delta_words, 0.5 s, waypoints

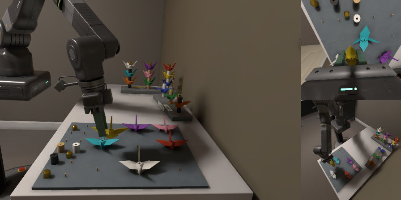R -120 279 564, 21 98 2, -10 0 99, 35. Base. Camera 381, 2 31 95, 100 -7 0

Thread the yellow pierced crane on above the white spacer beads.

R right 39 up 29 away 120 cw 1 close 1 B501500500
